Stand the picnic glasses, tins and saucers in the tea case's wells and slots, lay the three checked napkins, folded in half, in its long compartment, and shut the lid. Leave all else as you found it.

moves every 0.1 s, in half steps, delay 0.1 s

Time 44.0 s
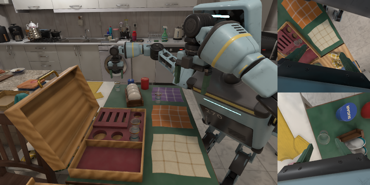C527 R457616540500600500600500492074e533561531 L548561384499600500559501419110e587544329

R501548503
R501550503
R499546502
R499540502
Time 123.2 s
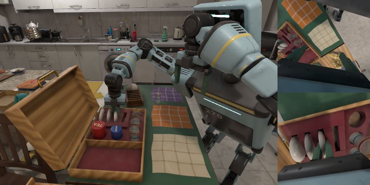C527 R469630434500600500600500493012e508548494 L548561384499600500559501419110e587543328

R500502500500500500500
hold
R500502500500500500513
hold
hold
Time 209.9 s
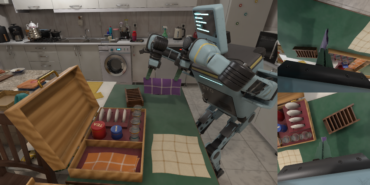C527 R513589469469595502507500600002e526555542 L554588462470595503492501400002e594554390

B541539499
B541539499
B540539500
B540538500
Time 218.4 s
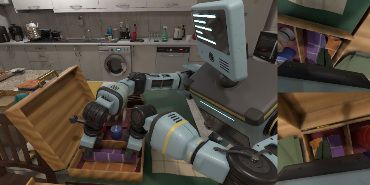C527 R446629366469595502507500600002e497578434 L488628362470595503492500400002e561580308

R499518480 L498518482
R498518482 L498518482
R500518483 L500518483
R499516485 L499516485
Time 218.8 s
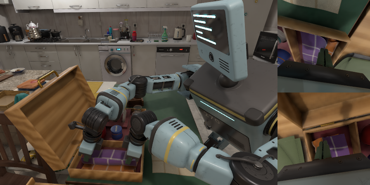C527 R445634361469595502507500600002e498581429 L487632357470595503492500400002e562583306

R499514487 L499514487
R500508489 L498510489
R500506494
R500502496 L501502498
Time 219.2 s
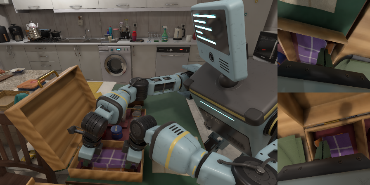C527 R445636359469595502507500600002e500583425 L487635354470595503492500400002e563584304

hold
R500500500
hold
R500500500500500500518 L500500500500500500518
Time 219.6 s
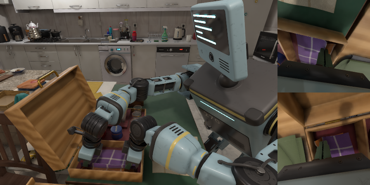C527 R445636358469595502507500600002e500583425 L487635354470595503492500400002e563585304

hold
hold
hold
hold
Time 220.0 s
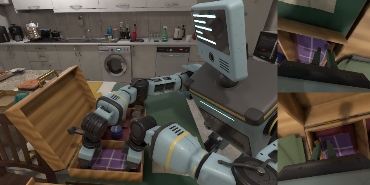C527 R445636358469595502507500600020e500583425 L487635354470595503492500400020e563585304

hold
R500494500 L499494497
R501486498 L499486497
R499474497 L499474497
R500464496 L499464497
R501454498e505468491 L499454497
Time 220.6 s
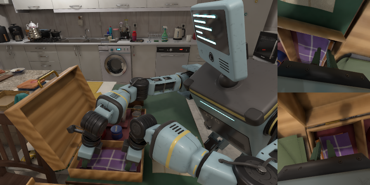C527 R445633358469595502507500600020e500582424 L487632354470595503492500400020e563583304

R502448501500500500503 L501448498500500500503
R504444501 L504446501
R507446505500500500506 L509446505500500500506
R515450510 L515450510
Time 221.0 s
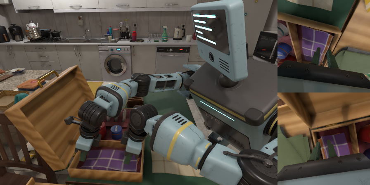C527 R446623358469595502507500600023e502575423 L487621354469595503492501400023e563578304

R525454514500500500508 L523456513500500500508
R530458518 L530458516
R533462519501500498507 L534462517501498498507e510470495
R535466520 L535464520
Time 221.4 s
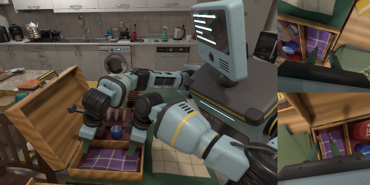C527 R450612361468595502507500600037e500570429 L492611356469595503492501400037e565572303

R536466518500500500506 L535466520500500500506
R532468517 L532468517
R528472515 L528474515
R519482512e501482515 L520482510
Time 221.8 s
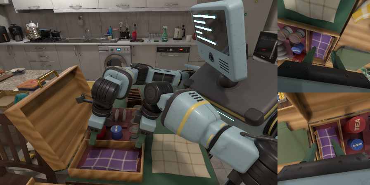C527 R458605365468595502507500600050e499566436 L500604361469595503493501400050e567567303

R512490507 L512490507
hold
R502498501500500500503 L502498501500500500503
R500500500
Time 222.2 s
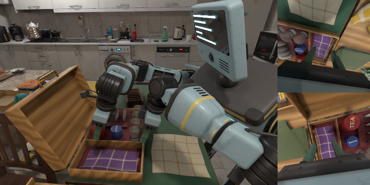C527 R461602366469595502507500600050e499563438 L503601362469595503493501400050e567565302

hold
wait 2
B497502500
B490508501
L502498501 B481516502
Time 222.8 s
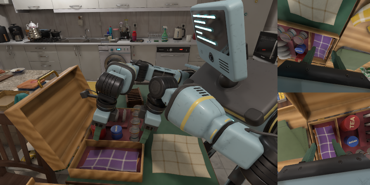C527 R461602366469595502507500600053e500563438 L503601362469595503493501400053e568565302

B472523502
B465528502
B462531503
B462530503
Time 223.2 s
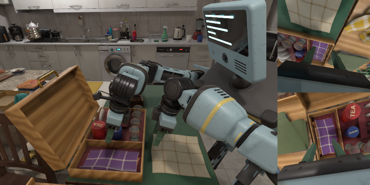C527 R475602363469595502506500600053e513563435 L517601359469595503493501400053e582565299

B466527503
B473522502
B482515501
hold
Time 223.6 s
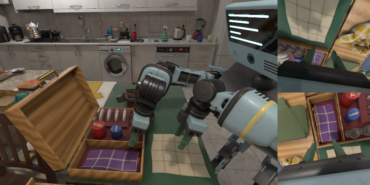C527 R495602358468595502505500600053e532563430 L537600354469595503494501400053e602565295

hold
hold
R498502499
hold
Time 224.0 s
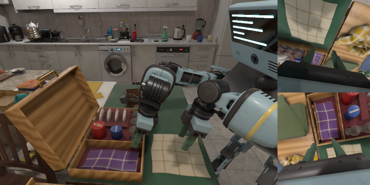C527 R496603357469595502505500600053e534563430 L538601354469595502494501400053e604565295

hold
hold
hold
hold
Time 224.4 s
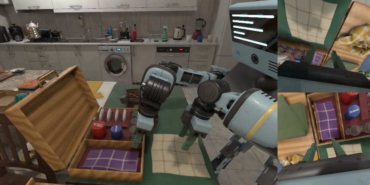C527 R497602357469595502505500600053e534563429 L539601353469595503494501400053e604565295

R505502504 L505502504
R510506512 L511506511
R521514523 L522514521
R530520533 L532520529
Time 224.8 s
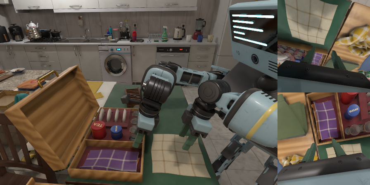C527 R498603358468595502505500600053e533563431 L540601354469595503494501400053e604565295

R538524540500502500500 L540524537500502500500
R543526544 L544526541
R544526547 L546528541
R544526547e495502552 L546528541
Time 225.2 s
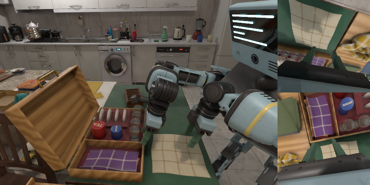C527 R506608366468595502506500600053e531566441 L548606362469595503494501400053e603566295

R544528547 L544528542
R544530547500502500500 L544530541500502500500
R539536543 L541538537
R535544537 L535546533501502498500
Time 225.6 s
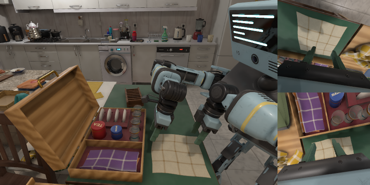C527 R516614377468595502507501600053e530567453 L557613371469595503493500400053e601568298

R526556527 L525556525
R515564516 L516562515
R505564508e497520503 L508560507e493524502
R501556503e496520499 L504552501
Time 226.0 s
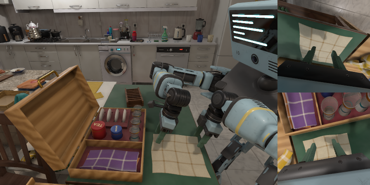C527 R521624383468595502507501600053e529573458 L563623376470595503492501400053e599573300

R500538500 L500536500
R502524501 L500522500
L500508500
R500504500
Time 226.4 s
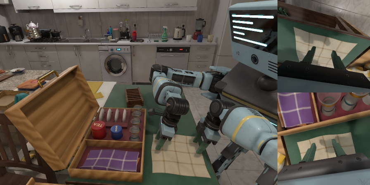C527 R522634383468595502507500600053e528576458 L563633376470595503492501400053e598577300

hold
hold
R500502500 L500502500
R500504500 L497506501
R498510499 L497512501
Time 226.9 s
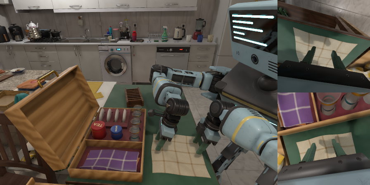C527 R522635383469595502507500600053e528577458 L563633376470595503492501400053e598577300

R496514499 L496514500
R496518499 L496518500
R496520499 L495520502
R498522499 L497522501
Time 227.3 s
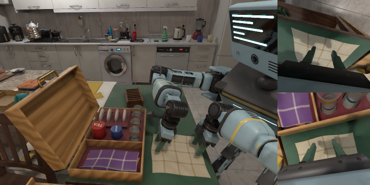C527 R521638383469595502507500600053e528578458 L563636377470595503492501400053e597579301

R497522501 L499522502
R498518499 L500520500
R500516500 L500516500
R500512500 L500512500
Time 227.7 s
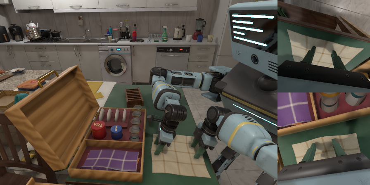C527 R521642383469595502507500600053e528581458 L562641377470595503492501400053e597581301

R500508500 L500508500
R500508500500502500497 L500508500500500500497
L500508500502500501496
R500508500501500498500
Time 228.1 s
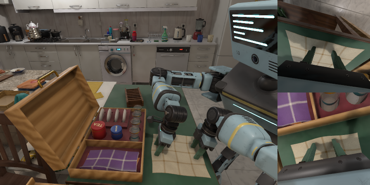C527 R521643383468595502507500600053e528581457 L562642377469595502492500400053e597582301

hold
L499508502501500498503
hold
hold
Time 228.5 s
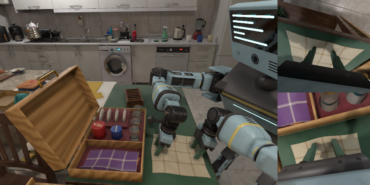C527 R521643383468595502507500600051e528581457 L562642377469595502492500400050e597582301

hold
R500504500500500500496 L500506500503500499495
R500502500500500500490 L500506500503500499490
hold
